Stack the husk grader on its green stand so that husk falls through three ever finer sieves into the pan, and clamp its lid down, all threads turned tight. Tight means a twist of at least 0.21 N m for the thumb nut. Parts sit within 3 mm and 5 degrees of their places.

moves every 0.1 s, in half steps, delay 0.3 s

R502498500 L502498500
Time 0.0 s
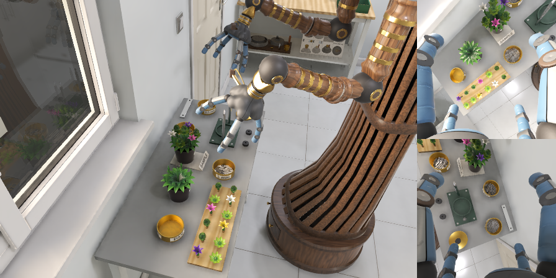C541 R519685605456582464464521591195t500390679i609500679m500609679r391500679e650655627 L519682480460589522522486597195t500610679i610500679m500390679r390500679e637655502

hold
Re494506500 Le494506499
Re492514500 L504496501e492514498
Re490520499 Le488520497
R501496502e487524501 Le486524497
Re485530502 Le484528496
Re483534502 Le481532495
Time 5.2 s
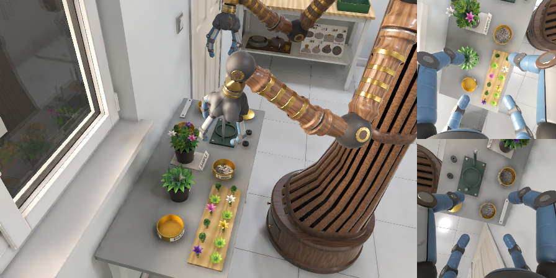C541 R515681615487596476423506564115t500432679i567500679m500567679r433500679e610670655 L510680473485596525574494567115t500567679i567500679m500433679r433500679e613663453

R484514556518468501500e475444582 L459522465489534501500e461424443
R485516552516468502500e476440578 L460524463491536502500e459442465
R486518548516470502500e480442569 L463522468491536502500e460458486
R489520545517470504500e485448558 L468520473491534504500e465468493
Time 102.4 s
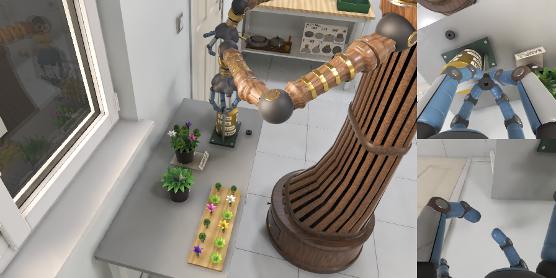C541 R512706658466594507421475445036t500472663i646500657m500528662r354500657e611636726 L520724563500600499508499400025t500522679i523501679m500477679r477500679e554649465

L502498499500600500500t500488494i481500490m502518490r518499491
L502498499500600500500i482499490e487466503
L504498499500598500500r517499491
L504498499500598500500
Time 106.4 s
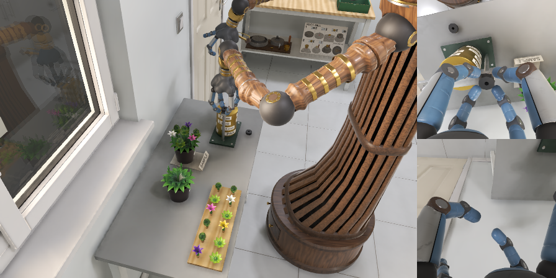C541 R512706658466594507421475445036t500472663i646500657m500528662r354500657e611636726 L520724564500600501552501415038t500529679i529500679m500471679r471500678e557654465

L502498499500400500500
L502500499500398500500e519544521
L502500499500396500500
L502498499500396500500e523544524
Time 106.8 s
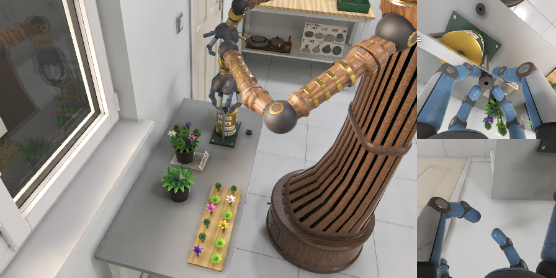C541 R512706658466594507421475445036t500472663i646500657m500528662r354500657e611636726 L520724564500600501594500466038t500529679i529500679m500471679r471500678e560662467

L502500499498396500500
L502500499498396501500e523544531
L502500499500396502500
L503498497500396502500e527542532
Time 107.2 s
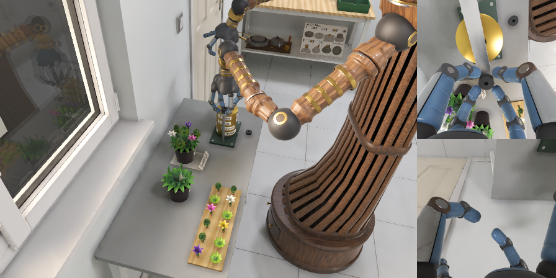C541 R512706658466594507421475445036t500472663i646500657m500528662r354500657e611636726 L520723564500600501590499543038t500529679i529500679m500471679r471500678e566672471

L503498497500396500500t500497500i497500500m500503500r502500500
L502498499500396500500t500491500i491500500m500508500r508500500e526538537
L502500499500404500500t500499499i498500499m500502499r501500499
L502500499498444501500t500495497i492500496m500508496r508500496
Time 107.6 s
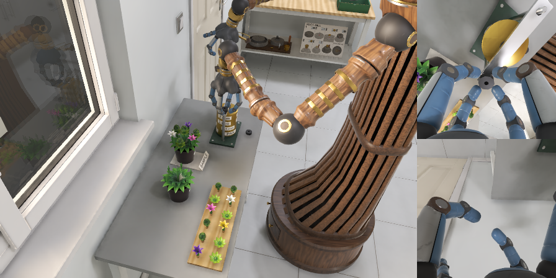C541 R512706658466594507421475445036t500472663i646500657m500528662r354500657e611636726 L520723563500600501523499597037t500528679i528500679m500472679r472500678e574685480

L502500499498482501500t500491495i487500493m499513493r512500494
Lt500489495i484500492m499515493r515500493
Lt500494497i490500495m499509496r508500496
L502498499500512500500t500494497r508500496
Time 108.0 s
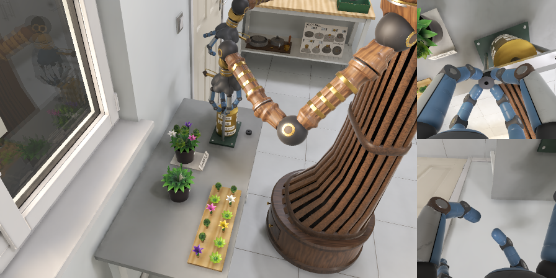C541 R512706658466594507421475445036t500472663i646500657m500528662r354500657e611636726 L520724564500600500478500598027t500524677i523500678m500477677r478500676e578690485

L502498499500550500500m500510495r509500496e481476479
L502498499500588500500t500493497i490500495
L501498496502604500500i488501494m500512494r510500495e466456462
L500498498502606500500t500491496i487501494m500513494r512499494
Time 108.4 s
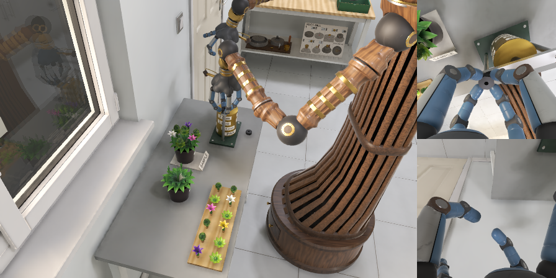C541 R512706658466594507421475445036t500472663i646500657m500528662r354500657e611636726 L520724564500600500486500599027t500523677i523500678m500477677r478500677e577690485

L502498499500606500500t500491495i486501493m501514493r514499493e467450467
L502498499500606500500
L500498498500606498500i486502493e470450472
L500498498502604499500
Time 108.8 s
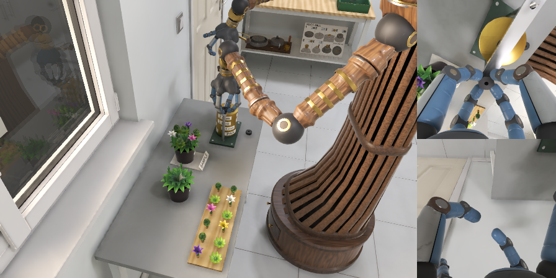C541 R512706658466594507421475445036t500472663i646500657m500528662r354500657e611636726 L520724564500600500560500580026t500523678i523499678m499477677r478501677e571682477

L502498499502602500500e472450479
L502498499500602500500
L502498499500602500500
L502498499500600498500e476454488
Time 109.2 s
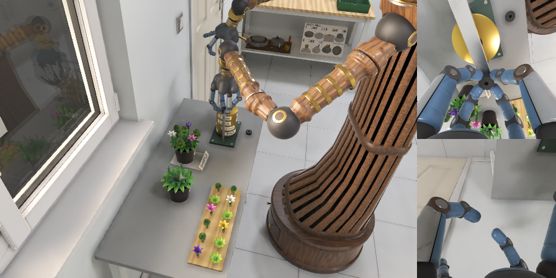C541 R512706658466594507421475445036t500472663i646500657m500528662r354500657e611636726 L520724564499600500600501504026t500523677i523499678m499477677r478501677e563668469

L502498499500600498500
L502498499500600500500t500491496i486503493r515498492e477454492
L502498499500600500500
L503498497500602500500
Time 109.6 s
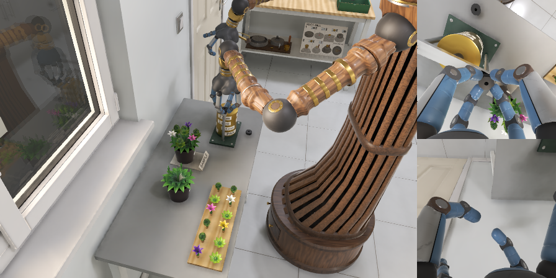C541 R512706658466594507421475445036t500472663i646500657m500528662r354500657e611636726 L520724564500600500574500433026t500523677i523499678m499477677r478501677e558658466

L503498497500600500500e483458496
L503498497500598500500
L502498499500596500500
L502498499500596500500e485464502
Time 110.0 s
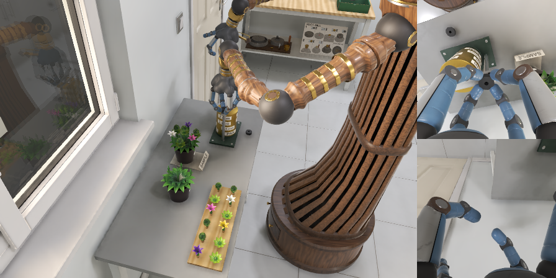C541 R512706658466594507421475445036t500472663i646500657m500528662r354500657e611636726 L520724564499600500507500400026t500523678i523500678m500477677r478501677e554648465

L503498497500596500500
L503498497500596500500
L503498497500596500500e487464503
L503498497500596500500
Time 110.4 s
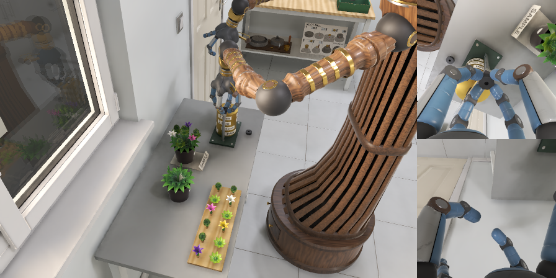C541 R512706658466594507421475445036t500472663i646500657m500528662r354500657e611636726 L520724564499600500446500416026t500523678i523500678m500477677r478501677e552642465

L503498497500596500500
L503498497500596500500
L503498497500596500500e490472508
L501498496500596500500
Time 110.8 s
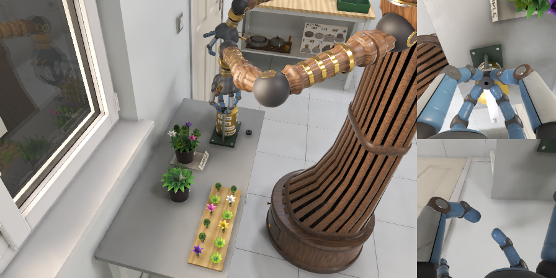C541 R512706658466594507421475445036t500472663i646500657m500528662r354500657e611636726 L520724564500600500402500482026t500523678i523500678m500477677r478501677e549633465

L501498496500596500500
L501498496500596500500t500495498i493501497m501507497r508499496e492474508
L500498498500596500500t500501500i499500500m500501500r501500500
L500498498500580500500i501500500m500499500r499500500
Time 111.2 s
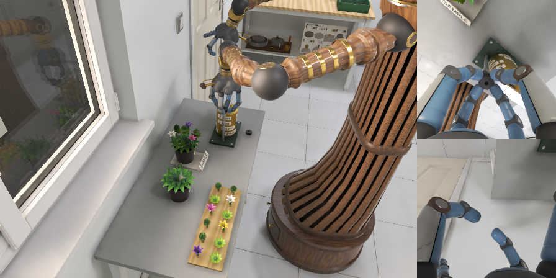C541 R512706658466594507421475445036t500472663i646500657m500528662r354500657e611636726 L520724564500600500415500553026t500523678i523500678m500477677r478501677e547628466

L502498499500544500500t500502500i501500500m500499500r499500500
L503500497i502501499m500498499r498500499
hold
Lt500501500m500499500r499499500
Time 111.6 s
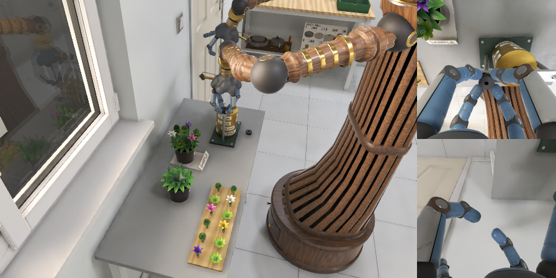C541 R512706658466594507421475445036t500472663i646500657m500528662r354500657e611636726 L520724564500600500454500589030t500525678i524499678m499476678r476502677e546624467

L502498499500496500500
L502498499500492500500i501500501
L502498499502476500500t500501500i502500501m500499501r499500501
L502498499502442500500t500502500i502500501m501498501r498500501e502512500
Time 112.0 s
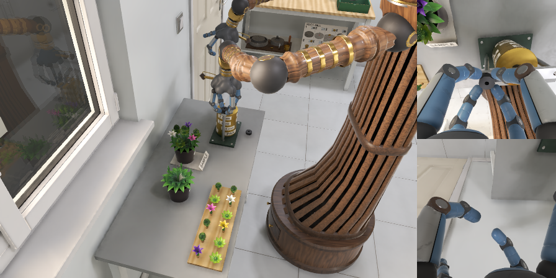C541 R512706658466594507421475445036t500472663i646500657m500528662r354500657e611636726 L520724563500600500455500589033t500526678i526500677m499474678r474501677e546624467

L502498499500414500500
L500498498500406500500r498499501
L500500498500406500500i501500500m500499500e507528498
L503500497500404500500t500500501
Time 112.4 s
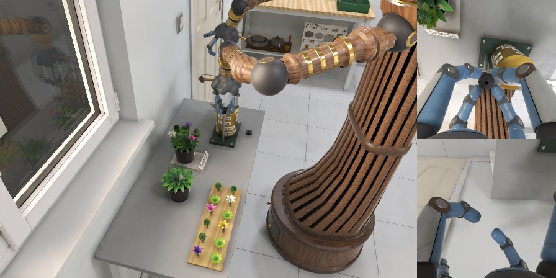C541 R512706658466594507421475445036t500472663i646500657m500528662r354500657e611636726 L520724564500600500430500572035t500528678i527500678m500473678r473501678e546625466

L502498499500404500500e506526501
L502500499500406500500
L500498498500406500500
L502500499500404500500e508530502
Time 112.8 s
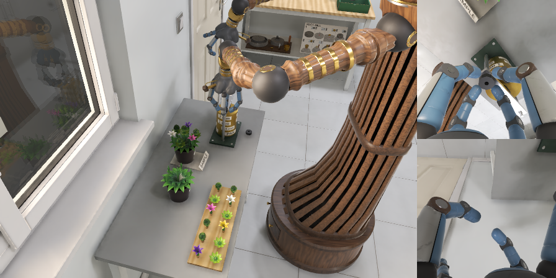C541 R512706658466594507421475445036t500472663i646500657m500528662r354500657e611636726 L520724563500600500400500507037t500529679i528500678m500472678r472500679e548631465

L502500499500404500500
L502498499500404500500
L502498499500402500500e509532504
L502500499500402500500
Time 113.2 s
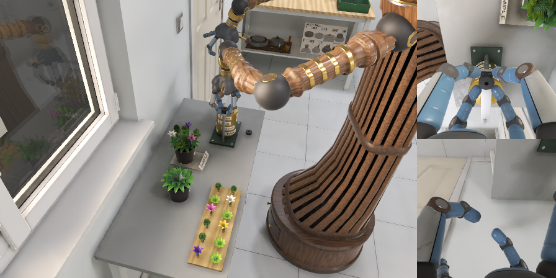C541 R512706658466594507421475445036t500472663i646500657m500528662r354500657e611636726 L520724564500600501427500432037t500529679i528500678m500472678r472500679e551639464

L503500497500402500500
L500500498500400500500e513538507
L502498499500400500500
L502498499500400500500
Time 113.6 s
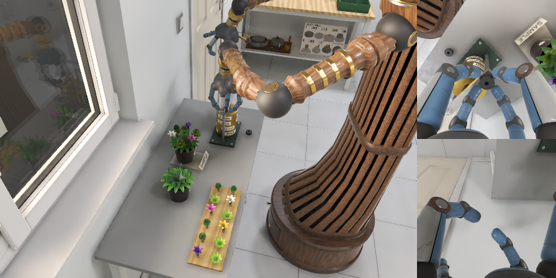C541 R512706658466594507421475445036t500472663i646500657m500528662r354500657e611636726 L520724563500600500492500400037t500528679i528500678m500472678r472500679e554647464

L502500499500400500500e515540512
L502500499500400500500
L502498499500402500500
L502500499500402500500e517542515
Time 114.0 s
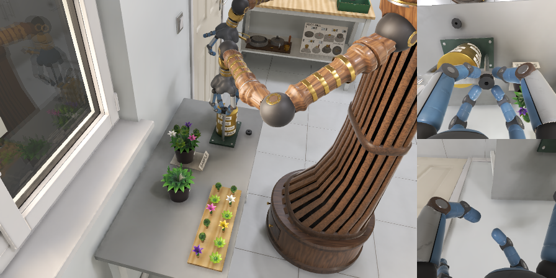C541 R512706658466594507421475445036t500472663i646500657m500528662r354500657e611636726 L520724564500600500564500423037t500528679i528500678m500472678r472500679e557656466

L502500499500398500500
L502498499500396500500
L502498499500396500500e523544522
L502500499500396502500
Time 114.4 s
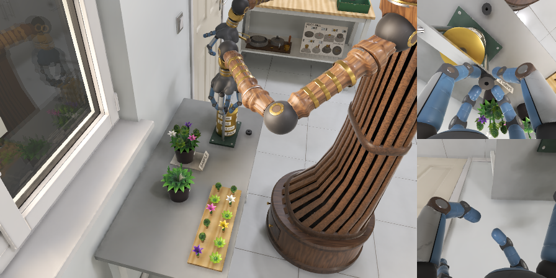C541 R512706658466594507421475445036t500472663i646500657m500528662r354500657e611636726 L520724564500600501599500488037t500528679i528500678m500472678r472500679e562666468

L502500499498396501500e524544527
L502500499500396500500
L500498498500396500500e525542531
L503500497500396500500t500498499i499500500m500501500r501500500
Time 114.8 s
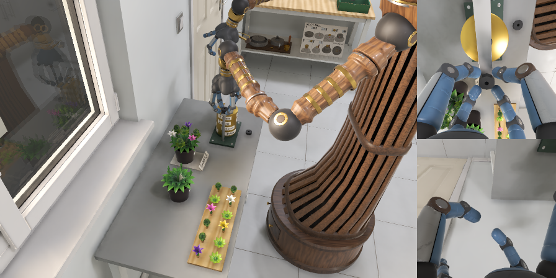C541 R512706658466594507421475445036t500472663i646500657m500528662r354500657e611636726 L520724564500600500578500563037t500528679i528500678m500472678r472500679e568676473

L503500497498396501500t500494499i494500500m500506500r507500500e526540536
L504500499498398501500t500495500i490500500m500509500r504500500
L502498499500430502500t500496500i495500500m500505500r505500500
Lt500499500i499500500m500501500r501500500e504504509
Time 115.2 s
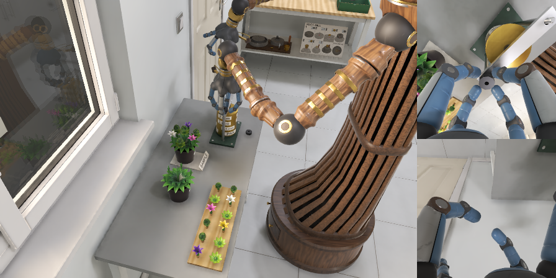C541 R512706658466594507421475445036t500472663i646500657m500528662r354500657e611636726 L520724563500600500510499600033t500526678i527500679m500473679r474500679e575686480

L502500499500496500500t500496498i493498496m499507496r507501497
Lt500492496i487498493m499513493r513501494
L502500499500504500500t500492496i487498493m499513493r513501493
L502498499500538502500
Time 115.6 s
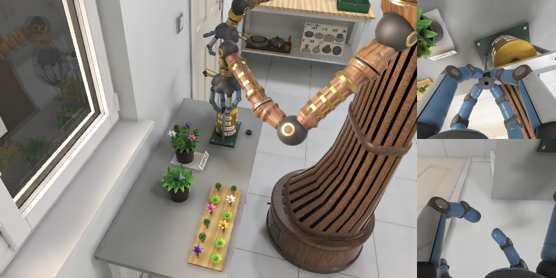C541 R512706658466594507421475445036t500472663i646500657m500528662r354500657e611636726 L520724564500600500478500598028t500524679i524501680m501476680r476499679e577690484

L502498499500580502500e472466472
L502498499500600500500i487499493m501513493
L503498497500606498500t500492495i485499492m501515492r514500492e463452466
L503498497500606500500t500490495i484499491m501517491r516500492
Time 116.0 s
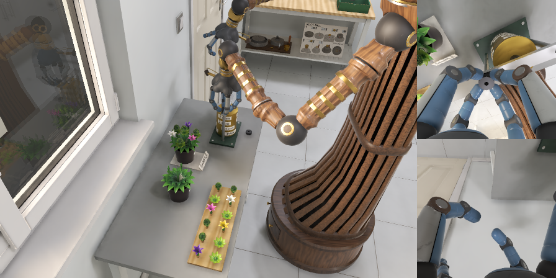C541 R512706658466594507421475445036t500472663i646500657m500528662r354500657e611636726 L520724564499600500508500600026t500523678i523500678m499477679r477500678e575686481

L502496499500606500500i483499491m501517491e468450471
L502496499500606498500t500490495r517500491
L503498497500606498500e469448476
L503498497502604500500
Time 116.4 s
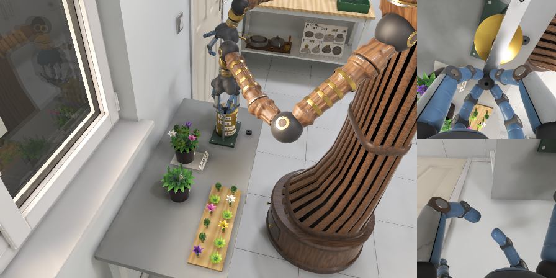C541 R512706658466594507421475445036t500472663i646500657m500528662r354500657e611636726 L520724564499600499577501563025t500522678i522500678m500477678r477500678e568676474

L503496497502602500500e474450481
L502496499500600498500
L500498498500600498500
L502496499500600500500e476452490
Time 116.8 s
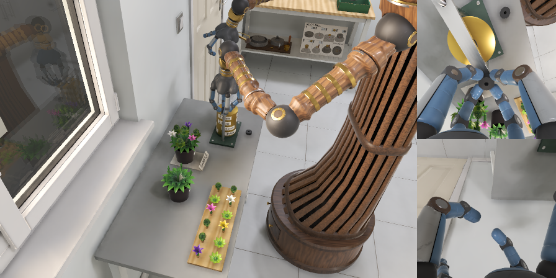C541 R512706658466594507421475445036t500472663i646500657m500528662r354500657e611636726 L520724564499600500599501489025t500522678i522500678m500477678r477499678e562665468

L502496499500600500500
L502498499500602500500
L502496499500602500500e481456495
L503496497500600500500
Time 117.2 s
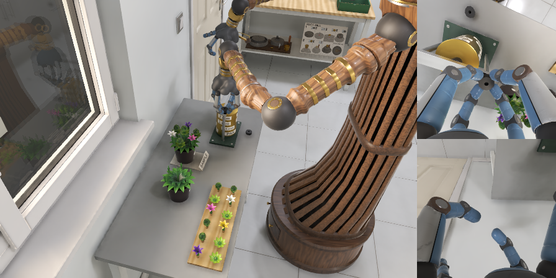C541 R512706658466594507421475445036t500472663i646500657m500528662r354500657e611636726 L520724564500600500565500424025t500522678i522500678m499477678r477500678e557655466

L502498499500598500500
L502496499500596500500i484498491m502518490e484462500
L502496499500596500500
L502498499500596500500e485462502
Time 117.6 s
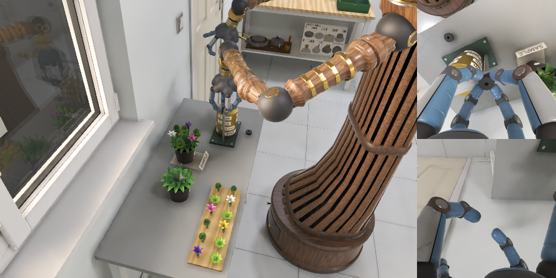C541 R512706658466594507421475445036t500472663i646500657m500528662r354500657e611636726 L520724564500600500503500400025t500522678i522500678m499477678r477500678e554648465

L502498499500596500500
L502496499500596500500
L502496499500596500500m503517491r517499491
L502498499500596500500e488468505
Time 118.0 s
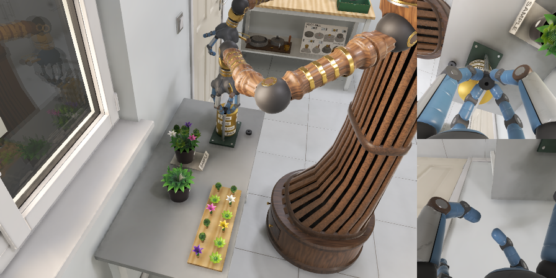C541 R512706658466594507421475445036t500472663i646500657m500528662r354500657e611636726 L520724564499600500429499430025t500523678i522500678m499478678r477500678e550638465

L502498499500596500500
L502496499500596500500
L503496497500596498500e492474506
L503498497500596500500
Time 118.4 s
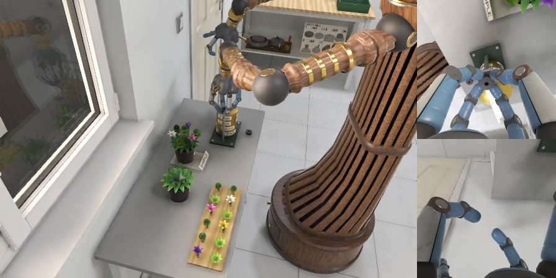C541 R512706658466594507421475445036t500472663i646500657m500528662r354500657e611636726 L520724564499600500401499486025t500523678i522501678m500478678r477500678e549633465

L502498499500596500500t500493497i489498495m501511495r511500495
L503496497500596500500t500499499i497500499m500503499r503500499e492474508
L503498497500590500500t500501500i501500500m500499500r499500500
L502498499500556500500t500501500i501500500r499500500
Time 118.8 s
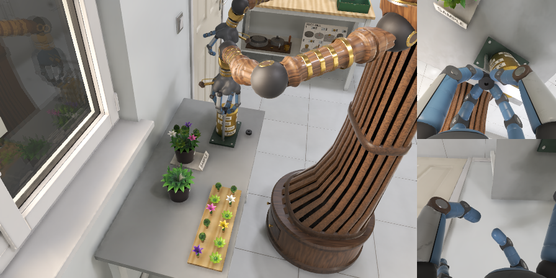C541 R512706658466594507421475445036t500472663i646500657m500528662r354500657e611636726 L520724564500600500422500563025t500523678i523501678m500477678r478499678e547626466

Lt500502499i502500499m501498499r498500499
L502498499502502500500t500502499i502500499m501498499r498500499
Lt500503500i503500500m501497500r497500500
L501498496500498500500t500501500i502500500m500498500
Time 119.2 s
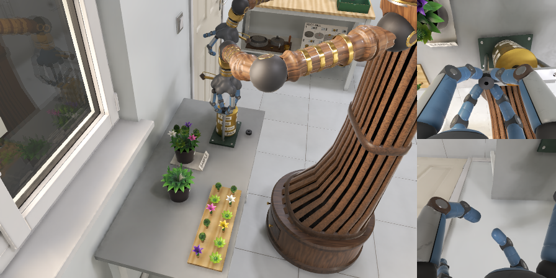C541 R512706658466594507421475445036t500472663i646500657m500528662r354500657e611636726 L520724564500600500456500590029t500525679i525501679m500475679r476500679e546623467

L501498496500494500500t500501500i502500500m500498500
L502498499500484500500t500501500r498500500
L502498499500452500500t500501501m499499501r498500501e502512500
L502498499500420500500t500501501i501499501
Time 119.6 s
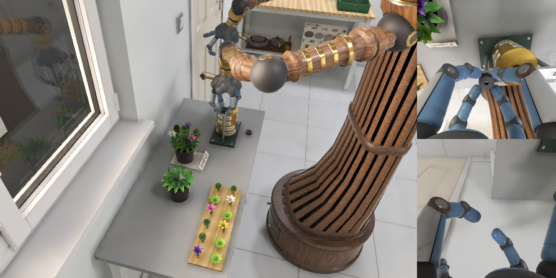C541 R512706658466594507421475445036t500472663i646500657m500528662r354500657e611636726 L520724563500600500454500589035t500527678i527501678m501473678r473500678e546623467

L503498497500406500500e504522499
L501498496500404500500
L500500498500404500500
L502500499500404500500e506528500
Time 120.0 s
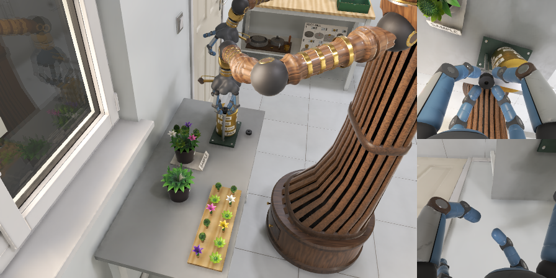C541 R512706658466594507421475445036t500472663i646500657m500528662r354500657e611636726 L520724564500600500416500555037t500528679i529500679m500472679r471500679e547626466

L502498499500406500500
L502498499500406500500
L502500499500404500500e508530500
L502500499500404500500
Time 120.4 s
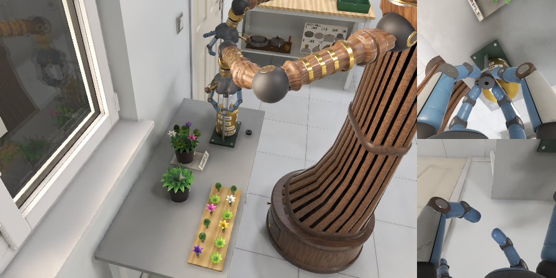C541 R512706658466594507421475445036t500472663i646500657m500528662r354500657e611636726 L520724563500600500401500485037t500528679i529500679m500472679r471500679e548632465

L502498499500406500500
L502498499500406500500e507528504
L503500497500404500500
L500498498500402500500
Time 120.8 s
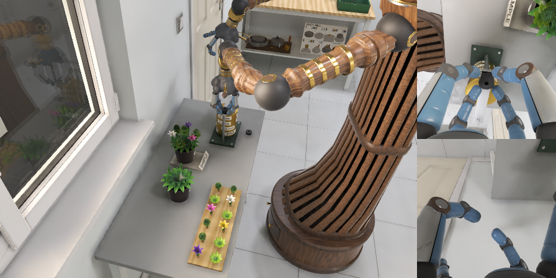C541 R512706658466594507421475445036t500472663i646500657m500528662r354500657e611636726 L520724564500600501436501423037t500528679i529500679m500472679r471500679e551640464

L503500497500402500500
L502500499500402500500e513536507
L502500499500400500500
L500498498500400500500
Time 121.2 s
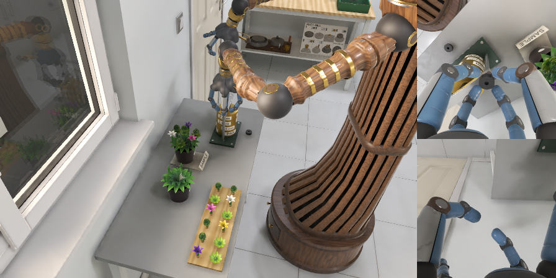C541 R512706658466594507421475445036t500472663i646500657m500528662r354500657e611636726 L520724563500600501504501400037t500528679i529500679m500472679r471500679e554647464

L502500499500400500500e514538512
L502500499500400500500
L502498499500400500500
L503498497500400500500e518544517
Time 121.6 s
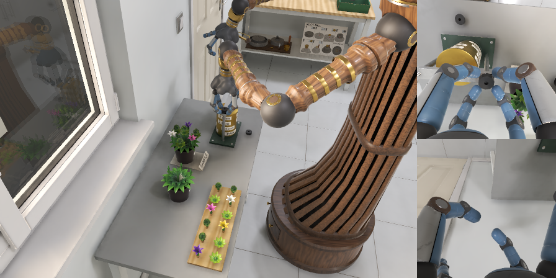C541 R512706658466594507421475445036t500472663i646500657m500528662r354500657e611636726 L520724563500600501572500431037t500528679i529500679m500472679r471500679e557656466

L503498497500400500500
L502500499500400500500
L502500499500398500500e521542524
L502500499498396500500
